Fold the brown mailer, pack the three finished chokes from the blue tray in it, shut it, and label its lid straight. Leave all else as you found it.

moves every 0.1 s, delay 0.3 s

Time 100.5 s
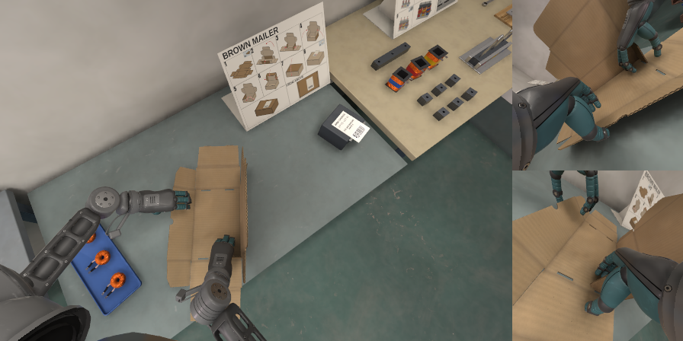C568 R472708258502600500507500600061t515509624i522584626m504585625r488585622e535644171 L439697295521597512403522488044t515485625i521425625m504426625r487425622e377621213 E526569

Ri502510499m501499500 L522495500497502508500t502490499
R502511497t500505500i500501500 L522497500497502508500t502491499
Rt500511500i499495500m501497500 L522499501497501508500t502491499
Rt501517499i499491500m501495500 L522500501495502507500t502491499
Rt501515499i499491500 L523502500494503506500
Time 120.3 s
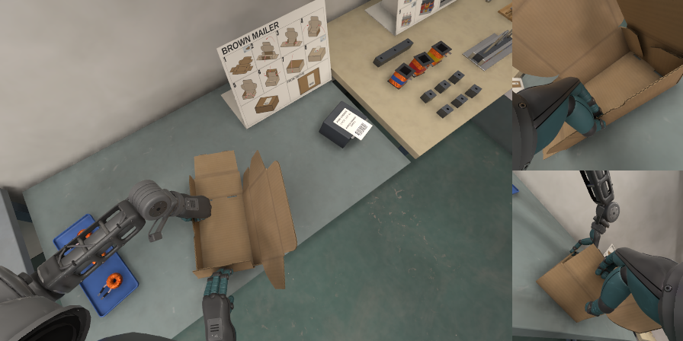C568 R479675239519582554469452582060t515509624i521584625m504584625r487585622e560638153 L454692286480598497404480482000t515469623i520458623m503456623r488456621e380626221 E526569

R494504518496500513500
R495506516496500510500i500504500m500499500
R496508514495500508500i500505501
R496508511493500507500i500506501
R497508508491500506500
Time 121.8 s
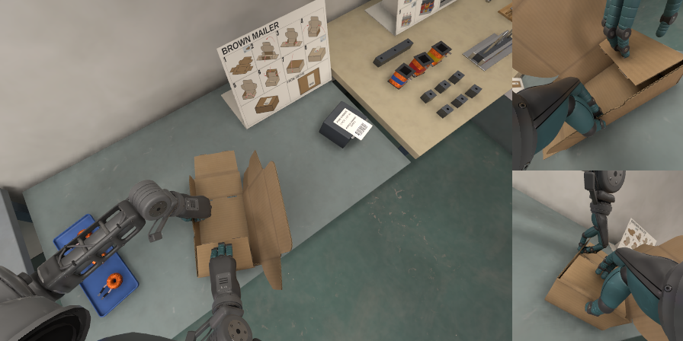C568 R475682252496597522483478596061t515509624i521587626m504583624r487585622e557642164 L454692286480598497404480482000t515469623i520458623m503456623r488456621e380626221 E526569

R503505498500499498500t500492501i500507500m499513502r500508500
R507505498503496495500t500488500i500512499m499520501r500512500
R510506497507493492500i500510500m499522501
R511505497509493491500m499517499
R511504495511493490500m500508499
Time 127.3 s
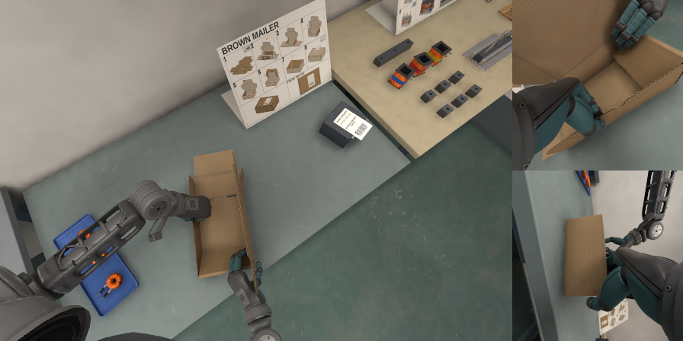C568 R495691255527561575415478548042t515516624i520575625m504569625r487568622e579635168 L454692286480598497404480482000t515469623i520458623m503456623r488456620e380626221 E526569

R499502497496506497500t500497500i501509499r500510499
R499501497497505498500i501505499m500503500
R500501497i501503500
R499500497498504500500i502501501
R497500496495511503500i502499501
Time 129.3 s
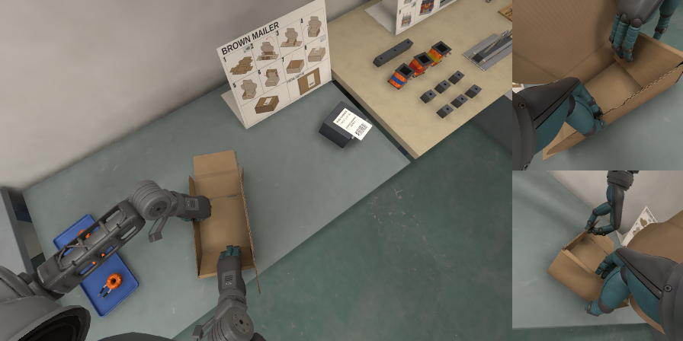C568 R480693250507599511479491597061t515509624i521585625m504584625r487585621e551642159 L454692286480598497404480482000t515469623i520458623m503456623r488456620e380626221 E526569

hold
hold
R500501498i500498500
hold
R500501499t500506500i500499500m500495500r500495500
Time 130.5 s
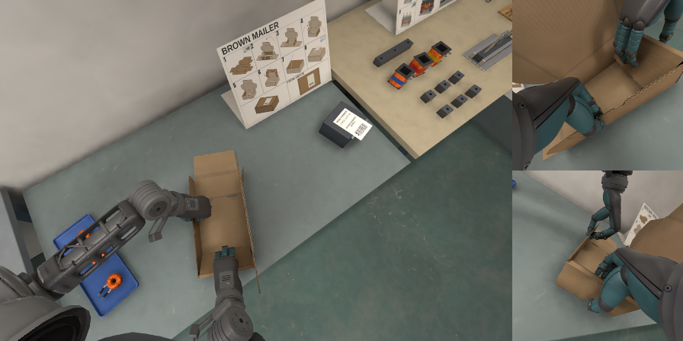C568 R476693250498599511482489598053t516516624i521583625m504584625r487579621e550642159 L454692286480598497404480482000t515469623i520458623m503456623r488456620e380626221 E526569

R501505498499500500500
R501504498t500498500
R501502499499500500500t501505499i499495500m500498500r500499500
hold
hold
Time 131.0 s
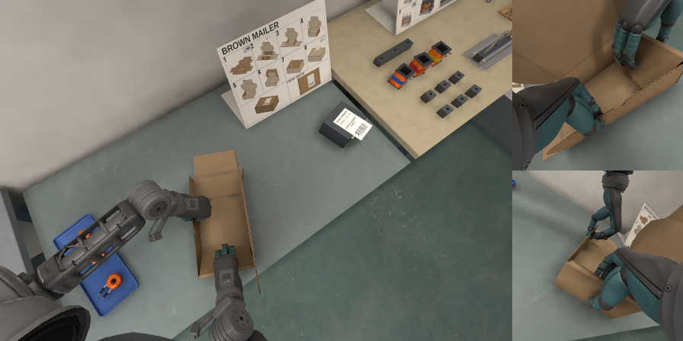C568 R476694251498599511481489598049t515520624i521583625m504585625r487580621e550642160 L454692286480598497404480482000t515469623i520458623m503456623r488456620e380626221 E526569

Rt500503500i500496500m500498500
Rt500503500i500495500m500498500
Rm500498500r500499500
R500502498499500499500m500498500
R500503497498500499500t500503500i500495500
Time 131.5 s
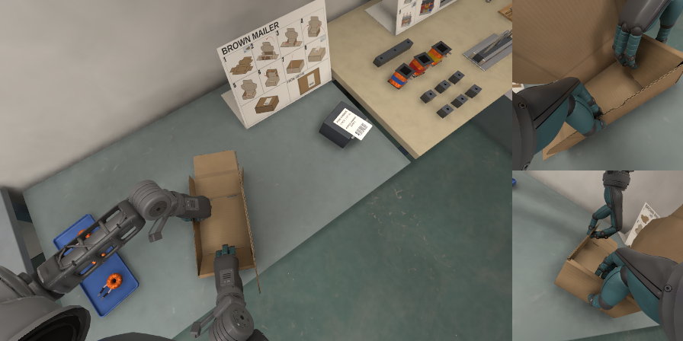C568 R476694251498599510482489598043t516524623i521581625m504582625r487579621e550642160 L454692286480598497404480482000t515469623i520458623m503456623r488456620e380626221 E526569

R501503496498500500500m500498500
R501503495498500500500t500503500i500495499r500499500
R501503495497500500500i500495499m500498500
R501502495497500499500t500502500i500495499m500498500
R501500496497500499500t500502500i500495500m500498500
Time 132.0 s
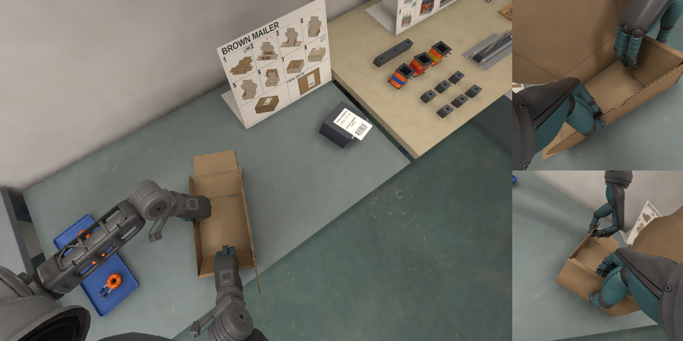C568 R477695250498600508481492598037t516527623i521579626m504580625r487578621e550642160 L454692286480598497404480482000t515469623i520458623m503456623r488456620e380626221 E526569

R500500496i500495500m500498500r500499500
R501499496498500500500i499494500
R501498495497500500500t500502500m500498500
R501498496497500500500m500498500
R500499497t500503499i500494499m500497500r500499500
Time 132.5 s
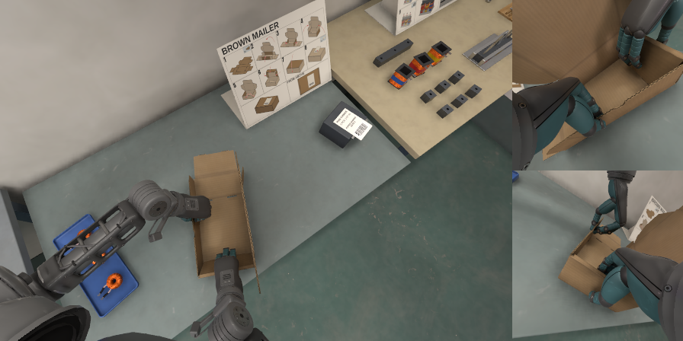C568 R477696248499600504481496598033t516530623i521577626m504578625r487577621e550642160 L454692286480598497404480482000t515469623i520458623m503456623r488456620e380626221 E526569

R500499498t500504499i500493499m500497500
Rt500505499i500492499m500497500r500499500
R500500499t500505499i500492499m500497499r500499500 L500500499500500500500
Rt500505499i500491499m500496499r500498500
Rt500506498i500491498m500496499
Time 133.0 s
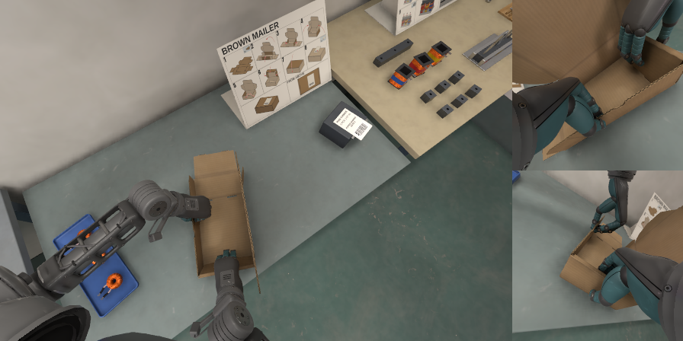C568 R477695247499600501482499598025t516534623i521574625m504575625r487576621e550642160 L454692286480598497404480482000t515469623i520458623m503456623r488456620e380626221 E526569

Rt500506498i500491498r500498500
Rt501507498i500491498m500497500r500498500
R500500499t501508497i500490498 L499503500
R500500498499500500500t501510497i499489498m500496500r500498500 L498508501
R499499498499500499500t501511496m500496499r500498500 L497511501500500501500
R499497499t501511496i499487497m500495499r500497500 L496511500
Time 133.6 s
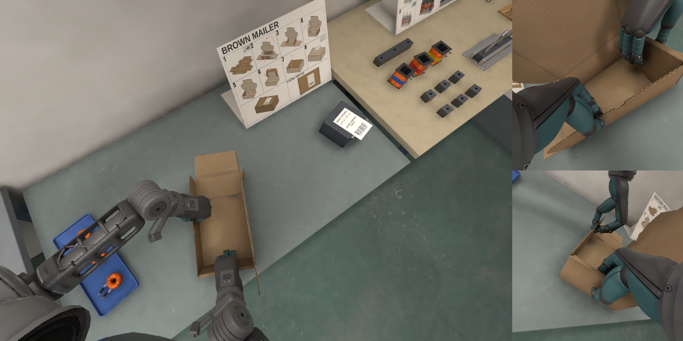C568 R477695247499600501482499598018t516538622i521571625m504572625r487573621e549642161 L454692285480598497404480482000t515469623i520457623m503456623r488456621e380626221 E526569

R499496499t501513495i500486496m500494498 L496511500
Rt501514495i500485496r500497500
Rt501515494m500494498
R501498499t502516493i499484496m500493498r500497499
Rt502518493r500497499
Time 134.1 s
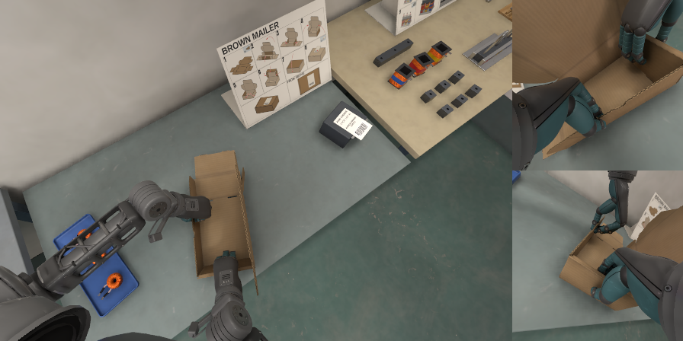C568 R477695247500600500482500598017t516538622i521570625m504571625r487570621e549642161 L454692285480598497404480482000t515470623i520458622m503457623r488457620e380626221 E526569

Rt502519492i499483495
R501497500t502520491i500482495m501492498
R500495500
R500494501t502522490i499481494m501491497
R500494501t502523489i499481494r501497500
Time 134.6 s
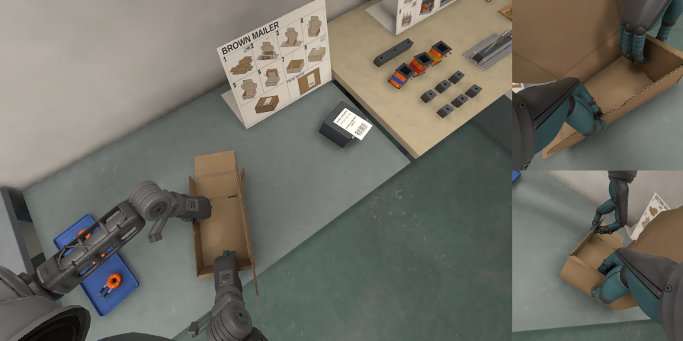C568 R477694247500600500481500598016t516539622i521570625m504570625r487570621e549642161 L454692286480598497404480482000t515470623i520458622m503457623r488457620e380626221 E526569

R501495501
Rt503524489
hold
Rt503525488i499482495r500497499
hold
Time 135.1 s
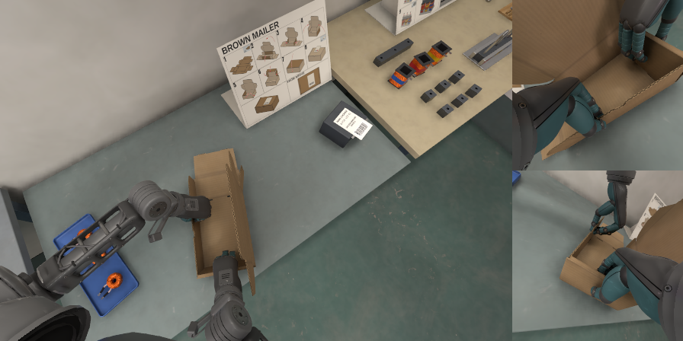C568 R477693248501600500481500598014t516539622i521567625m505568624r488568621e549642161 L454692286480598497404480482000t515470623i520458622m503457623r488457620e380626221 E526569

hold
R500496501
R500495501
R500494502t503526487i499482494m500492498r500498500
R500495502
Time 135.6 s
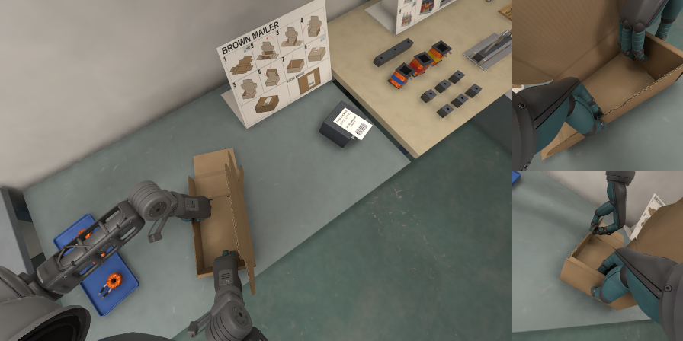C568 R477693248501600500481500598013t516539623i521567625m505568624r488568621e549642161 L454692286480598497404480482000t515470623i520458622m503457623r488457620e380626221 E526569

hold
R500496501
hold
hold
hold
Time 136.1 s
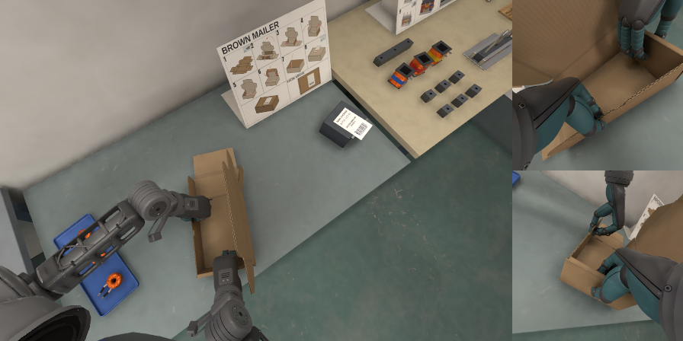C568 R477692248501600500481500598012t516539623i521565625m504566624r488567621e549642161 L454692286480598497404480482000t515470623i520459622m504457622r488457620e380626221 E526569

hold
R500499500502500501500
R500501500505500501500
R500502499506500501500
R500501499506500502500t504527486r500498500
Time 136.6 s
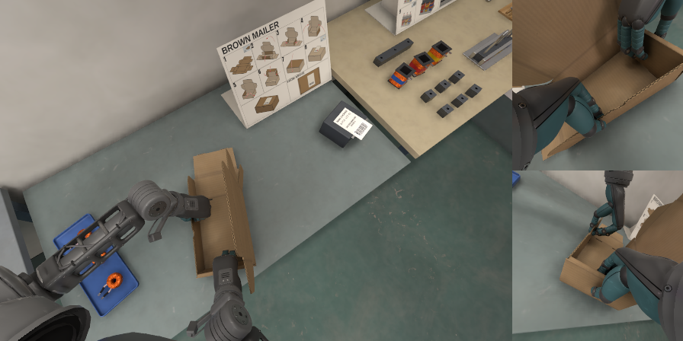C568 R477692248500600502482498598011t516539622i521565625m504566624r488566621e549642161 L454692286480598497404480482000t515470623i520458622m504457622r488457620e380626221 E526569

R500501500506500502500
R501502500506500501500
R500502500506500501500
R500503500506500501500
R499502500504500501500t504524489r500498500
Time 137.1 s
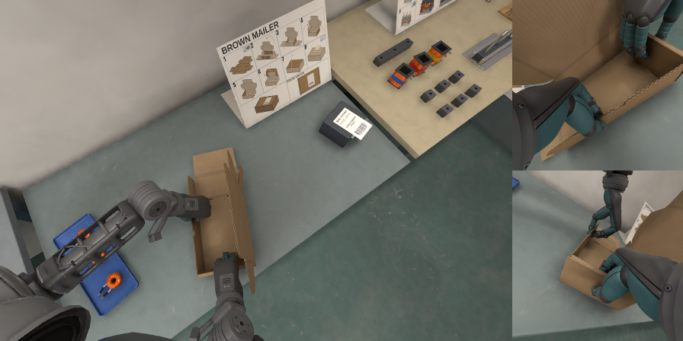C568 R477694247498599512482488598007t516542622i521563625m504564624r488565621e552641158 L454692286480598497404480482000t515470623i520458622m504457623r488457620e380626222 E526569

Rr500497499
Rt504522489
Rt505522489i500486495m500495499r500497499
hold
R499501502497500499500
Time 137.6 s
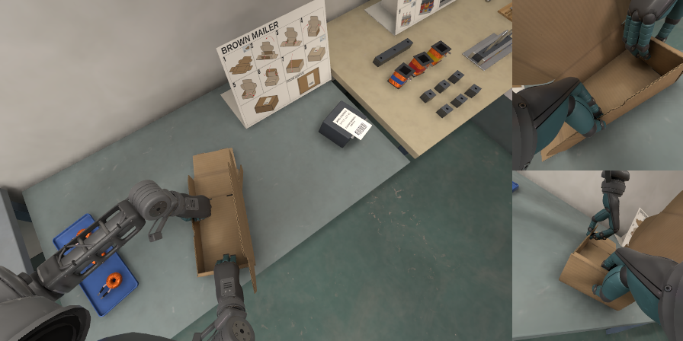C568 R477694247497599517482483597004t515544621i521562624m504563624r488564621e553640156 L454692286480598497404480482000t515470623i520458622m504457623r488457620e380626222 E526569

R499503503494500499500
R498503504492500499500
R498504504492500498500
R497504504492500498500
R497504503491500499500t505524488m500496498
R499505503491500499500
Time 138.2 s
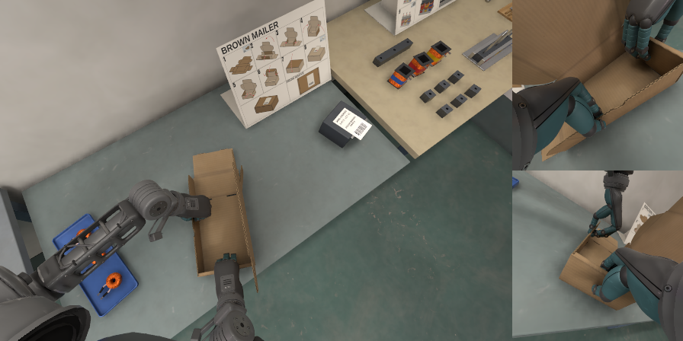C568 R477695248499600508482492598004t516543622i521561624m504562624r488563621e551642160 L454692286480598497404480482000t515470623i520458622m504457623r488457620e380626222 E526569

R498506503492500498500
R498506502495500498500
Rt503524488i499487495r500498500
hold
hold
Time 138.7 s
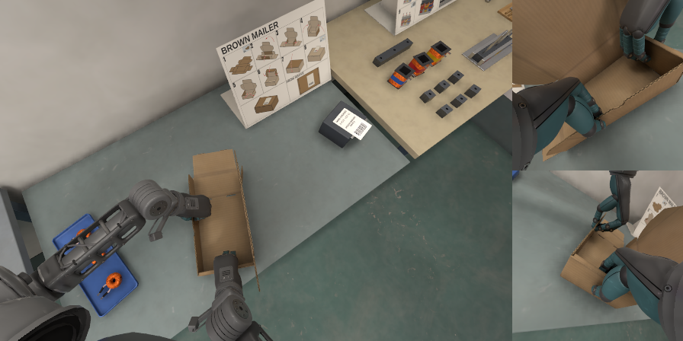C568 R477695248501600494482506598004t516542622i521560624m504561623r488562620e547643164 L454692286480598497404480482000t515470623i520458622m504457623r488457620e380626222 E526569

Le495497505
Le484490517
L496509497e477484527
Le477481531
L497509497e479480532
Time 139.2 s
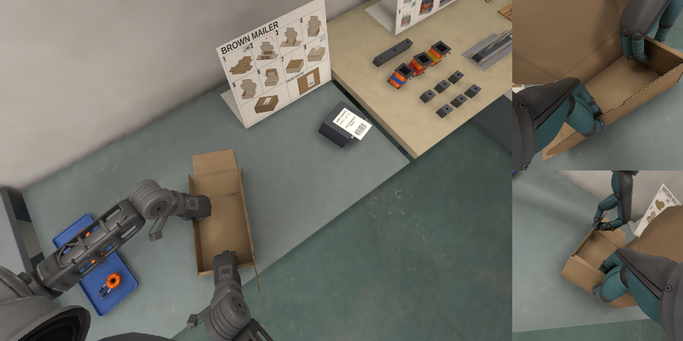C568 R477695248501600494482506598004t515541622i521560624m504561623r488561621e547643164 L454692286480598497404479482000t515470623i520458622m504457622r488457620e377624225 E526569

Le482479532
Le485479532
Le488480532
Le490481531
Le493482530
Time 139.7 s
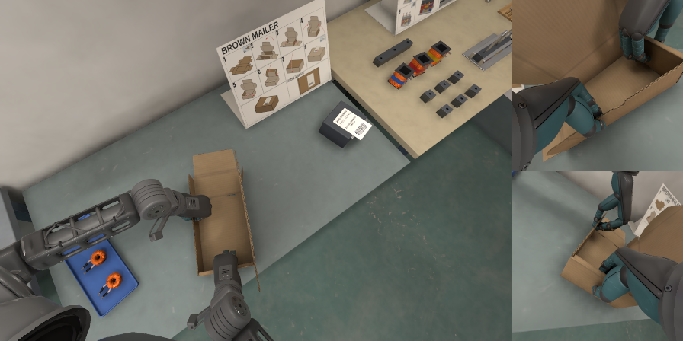C568 R477696248501600494482506598004t515541622i521560624m504561623r488561621e547643164 L454693286479598497404479482000t515470623i520459622m504457622r488457620e367614242 E526569

Le495482528
Le497483526
Le499485523
Le500487521
Le501488519
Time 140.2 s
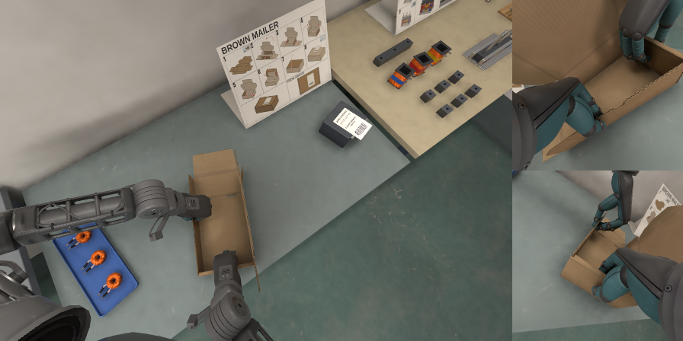C568 R477695248501600494482506598004t515541622i521560624m504561623r488561621e547643164 L454692286479598497404479482000t515470623i520459622m504457622r488457620e363604258 E526569

Le503490518
Le503491516
L497508497t503475491i499508495m501503498e503492514
L497506497t501490498i500503499m500501500e502495508
L497504497t500501500i500499500m500499500r500499500
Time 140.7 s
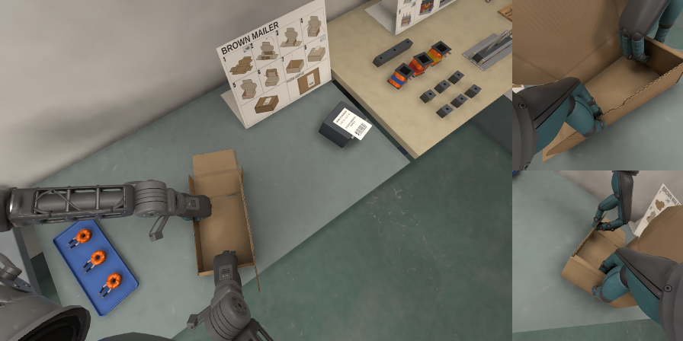C568 R477695248501600494482506598004t515541622i521560624m504561623r488561621e547643164 L454692286479598497404479482000t514470623i520459622m504457622r488457620e363596269 E526569

L497502497t500503500i500498501m499497500r500497500
Ri499487495m500496499r500497499 L498497499t501504500i499496501m499494501r499494500
L500482500t501513500i500474503m497476503r498477503
L500468500500500499500t501526499i499466502m499464503r498469503
L498464491501500497500t500520500i500469501m500472501r499471501
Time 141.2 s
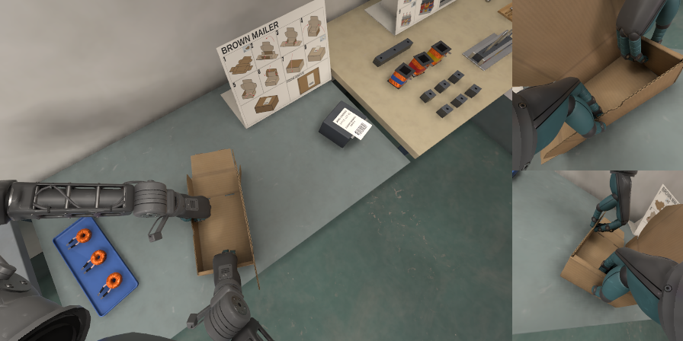C568 R476695249501600494482506598004t515542622i521560624m504562624r487562621e547643165 L454692285479598496404479482006t515475624i520455623m503453623r487453620e364594271 E526569

L498470479501500494500t500508500i501482500m502484500r501483499
L498485469502500490500t500496501m502495500r502491499
L497500464502500488500t500493501m502497500
L496507461501500488500
L497506464501500489500t500497500
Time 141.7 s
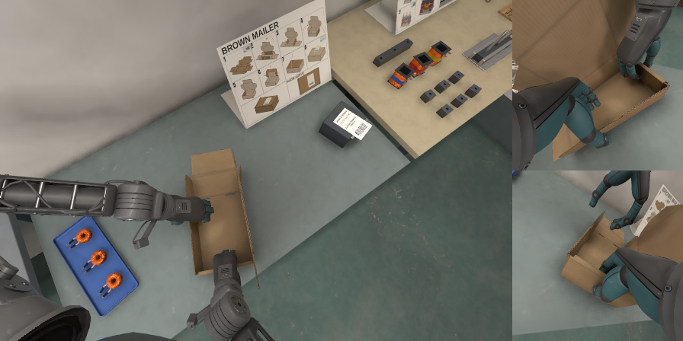C568 R476695249501600494482506598004t515542622i520560624m504562624r487562621e547643165 L453678278487599499403487481059t515494624i521419626m503420625r487420622e359579273 E526569

L497504467502501490500
L497503468502501490500
L497501467501500491500
L498498466501500491500
L500497468502500491500
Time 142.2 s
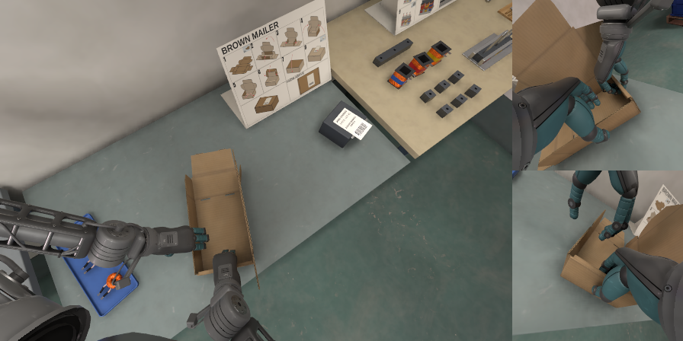C568 R476695249501600494482506598004t515542622i520560624m504562624r487562621e547643165 L453681260507600502402507482055t515488625i521418626m504418625r488418622e357576270 E526569

L504504478501500493500
L507510489501500496500
L505508497
hold
hold
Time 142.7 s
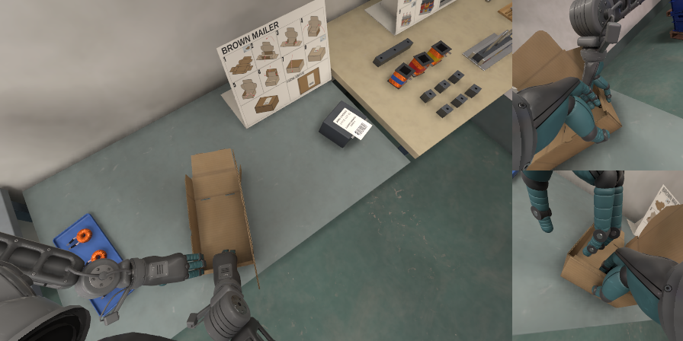C568 R476695249501600494482506598004t515542622i520560624m504562624r487562621e547643165 L454682247520598504404521482055t515488625i521418626m504418625r488418622e356581264 E526569

hold
hold
Rt503523489i500486495m500495498
hold
L499501500
hold
L499500500
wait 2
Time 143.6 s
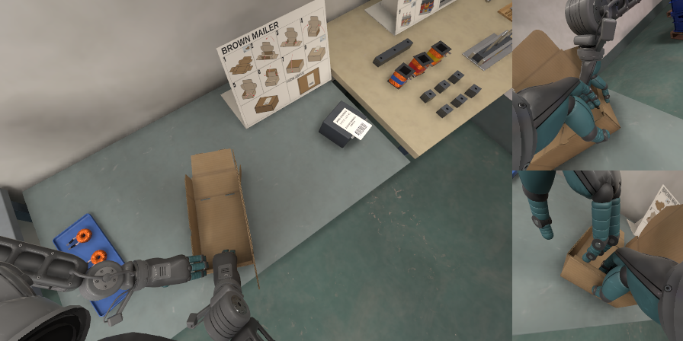C568 R476695249501600494482506598004t515542622i521560624m504561624r487562621e547643165 L455682247520598504404521482055t515488625i521418626m504418625r488418622e356582263 E526569

R501505498t502518492i499490496m500497498r501498500
R501504498t502514495i499492498m500498499
Rt501511496i500494498m500499499
Rt501509497
Rt501508497i500495498
Rt501507498i500495499m500499500r500499500
Rt501506498i500496499m501500500
L499502501500499500500
Rm500499500 L499505502
Rt500506498 L499508502500499500500
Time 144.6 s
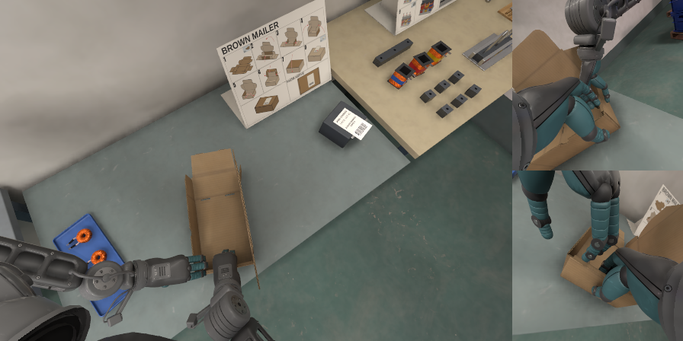C568 R476695249501600494482506598006t515541623i521561624m504563624r488562622e547643165 L455682247520598504404521482055t515488625i521418626m504418625r488418622e356582263 E526569

L499509501500499500500
L499510500
Rr500498499 L499512500
L498514499
R502503498 L497517499
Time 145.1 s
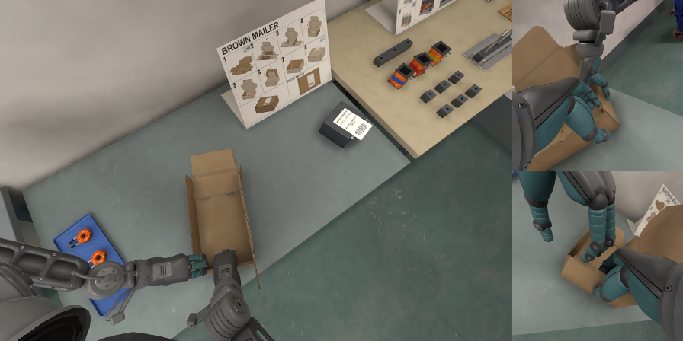C568 R476696249501600494482506598006t514541623i521561624m504563624r488562622e547643165 L455685247522598505405522480055t515488625i521419625m504418625r488418622e356584261 E526569

Rt502506498r500499500 L497517500i501498501
Li501497501
hold
Li502495502
Ri500497499 Lt500499500i502498503m500501500r500501500
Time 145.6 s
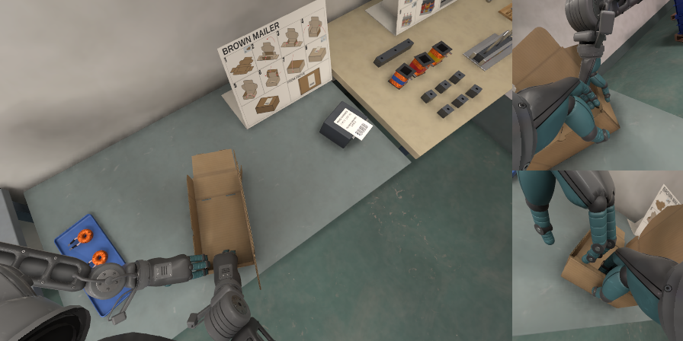C568 R476696249501600494482506598006t514540623i521561624m504562624r488562621e547643164 L456685247525597504405525480054t515488625i520421624m504418625r488418622e356585260 E526569

R503501498t501503499i500499500 L494507501t500488500i501511502m500512500r500512500
R503499498t501500500i500501500m500501500r500501500 L492493502
R502498499t500497500i500502500m500503500r500503500 L489483515497499506500t500488500i500512500m500512500r500512500
R500496499t499495500i500504500m500505500r500505500 L486476535493499506500t500489500i500514500m500512500r500512500
R499493501m500504500 L484478553490498507500t500490500i500506500m500505500r500505500
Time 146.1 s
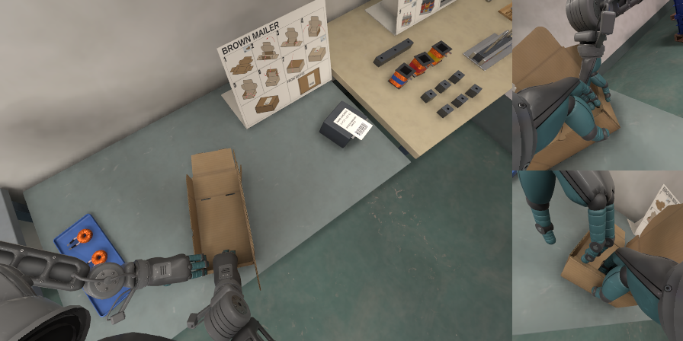C568 R477695249501600494482506598007t515540623i521562625m504563624r488562622e547643165 L454684248523597504405523480039t515480625i521425626m504427625r488427622e355582262 E526569

R500490501t500494500i500502500m500500501 L485484561487498507500t500496500i500506500m500506500r500505500
R501489500t500493501m500499501 L488490550489498505500t500498499m500501499r500503500
R500489500t501494501i500500501m500499501 L492494531494498503500t501494498i499507499m500504499
R500490501499499500500t501495501i500501501m500501500 L496498516497499502500t500498500i500502500m500501500
R500491501 L498499511497500502500t501492498i500504498m500502499e501495502
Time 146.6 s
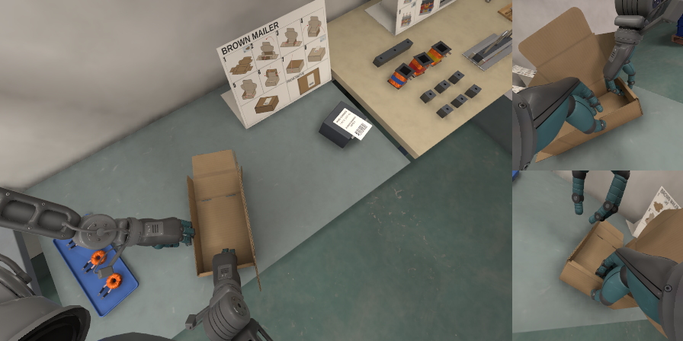C568 R477691249502600494482506598020t514531623i521565624m504566625r488567622e547643164 L446674273513598487404509474015t515469624i521439626m504438625r488438622e361559279 E526569

R501491503i500501500m500501500 L497499513498499501500t501486496i500507497m500504499e499497498
R500491502e499500501 L496499514498499501500t499501500i500498500m500501500e494502490
R500490502e497500499 L497499512498499501500t499506502e491506486
R500491502500499500500e496501499 L498498512497500501500m500498501e494506490
R500490503e498501501 L498498512497500501500e496503494
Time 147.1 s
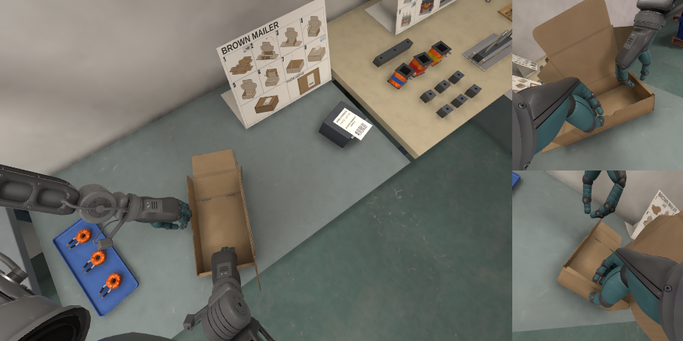C568 R477686250502600493481507598024t515527624i521566625m504567625r488567622e546643165 L445673278510598483404505472000t516458622i521445624m504441624r488439622e361558278 E526569

R500490503 L498498513498500501500e499502498
R498492509 L500500520497499501500e499507499
R493498526 L507502540494498501500
R491508538 L516504557493497500500
R493522534 L523507563493497499500
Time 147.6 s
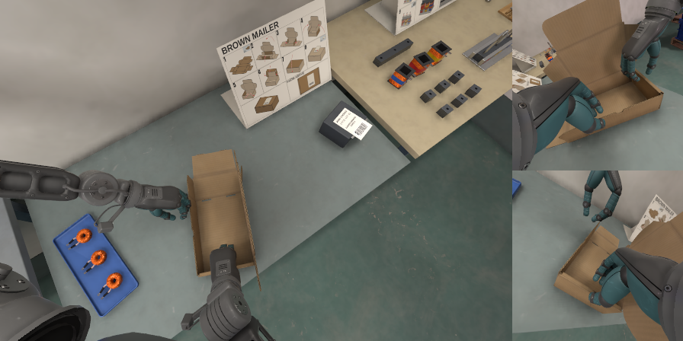C568 R476680252502600493480507598024t515527624i521567625m504567625r488567622e544644167 L444672286509597478404502472011t515466624i521440625m504440625r488439622e359560275 E526569

R496536518 L527510559494496498500
R499544505 L529512557494496498500
R500539501 L528511559495497499500
R500522501 L529511559495497499500
L525509549496497498500
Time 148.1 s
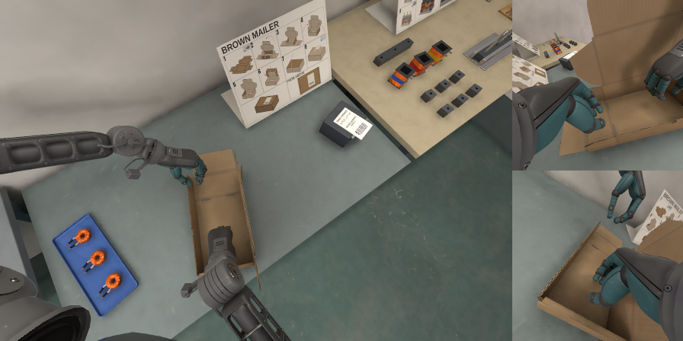C568 R473695264502600492480508598024t515527624i521567625m504567625r488567622e540645178 L457677319513593465406500466011t515466624i521440625m504440625r488439622e365587279 E526569

L514505527498498499500
R500500499
hold
hold
hold
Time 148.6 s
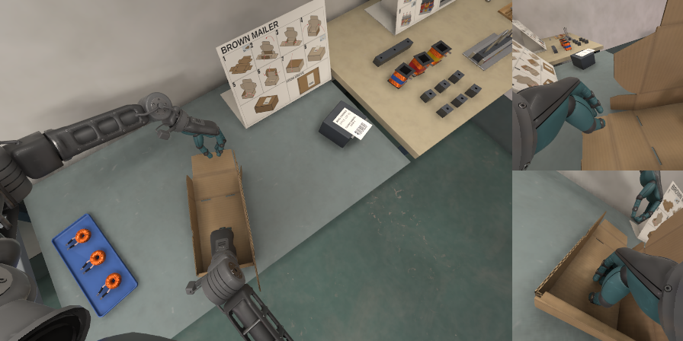C568 R473699265502600493480507598024t515527624i521567625m504567625r488567622e540645178 L466679335515591460407500463011t515466624i521440625m504440625r488439622e380603286 E526569

hold
R499500500
R499500501
hold
hold
hold
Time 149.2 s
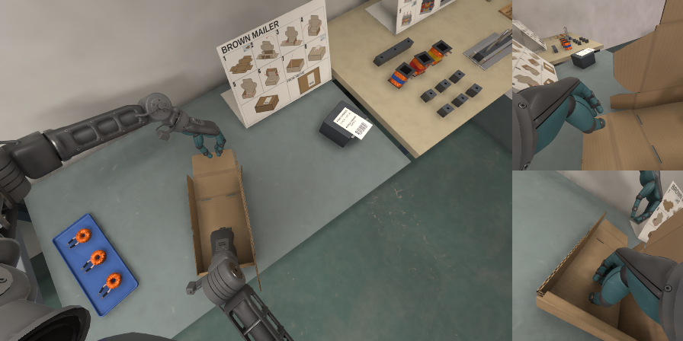C568 R473699265502600493480507598024t515527624i521567625m504567625r488567622e540645178 L466679335515591461407500463011t515466624i521440625m504440625r488439622e379603286 E526569

R501503499 L522508504
R502506499 L544516508
R505508499 L557520508
R504508499 L553519505
R500508499 L542519496
R499507499 L532518485
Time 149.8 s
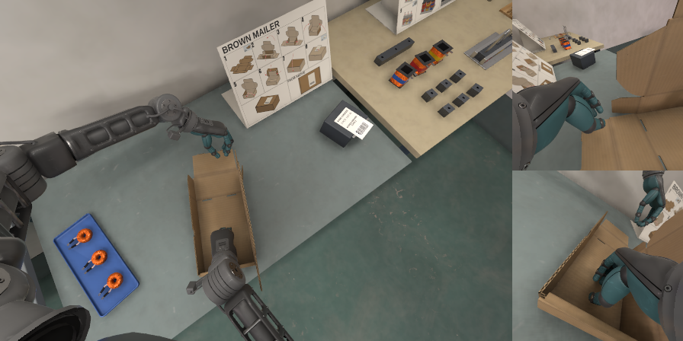C568 R474701264502600493480507598024t515527624i521567625m504567625r488567622e541645178 L480685337516591460407500463011t515466624i521440625m504440625r488439622e391610290 E526569

R500509498 L518514474
R500510497i500503501 L507508470
R500510496i500505501 L501504479
Ri500506502m500502501
Ri501507503m500503502
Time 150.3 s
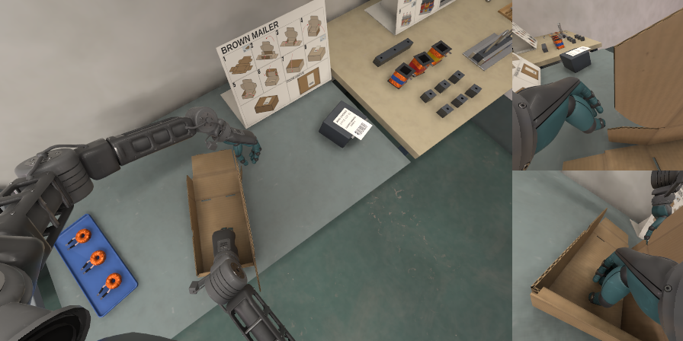C568 R474702265501600494480506598021t515527624i521563624m504565624r488567622e541645178 L495692329515591461407500463011t515466624i521440625m504440625r488439622e399616290 E526569

Ri501508503
Ri501510503m500504502
Rm500504502
Ri501511503m500505502 L499500499
Ri501512503 L499500498
Ri501513503m500505503
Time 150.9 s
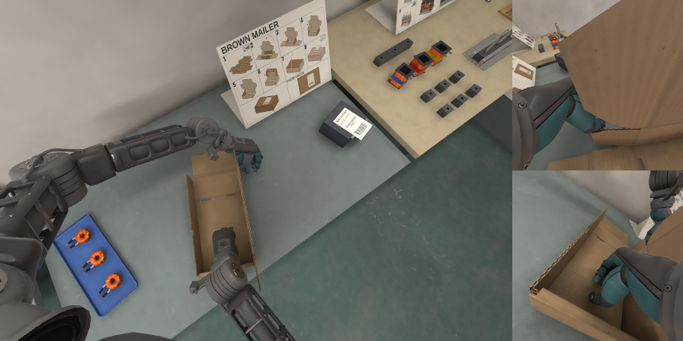C568 R474702265501600495480505598022t515527624i521563624m504565624r488567622e541645178 L495693327515591461407500463011t515466624i521440625m504440625r488439622e398616289 E526569

Ri501514503m500505503
Ri501514503m500505503 Lt500501500
Ri501515503
Rm500506502 L495500499
Ri501516502 L488500498
Ri501516502 L478501498
Ri501517502m499505502 L469502499
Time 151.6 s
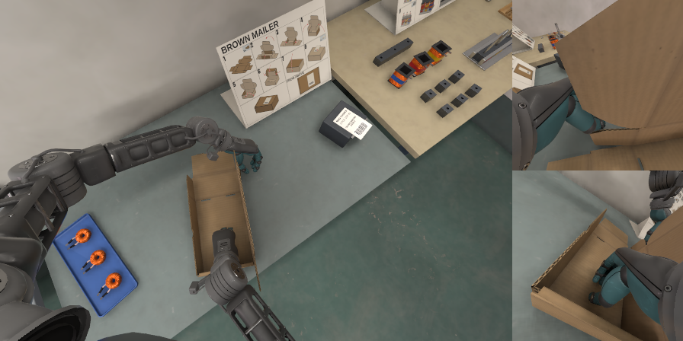C568 R474702265501600495480505598023t515527624i521564625m504566625r488567622e541645177 L494693326515591461407500463012t515467624i521440625m504440625r488439622e397615289 E526569

L466502496
Ri501517503 L469502491
Ri502517503m500505503 L475502485500500499500
Ri502518503 L480502480500500498500
L483502476501498496500
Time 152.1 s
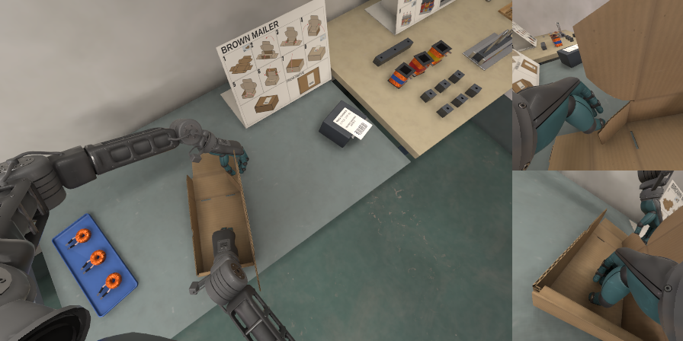C568 R474702265501600495480505598024t515527624i521565625m504567625r488567622e541645177 L480693324515591461407500463011t515466624i521440625m504440625r488439622e387612286 E526569

Ri502518502 L487502473503496492500
Ri501519502 L492503472504495489500
L496503475504495489500
L500502478504495489500
L503502479504495489500
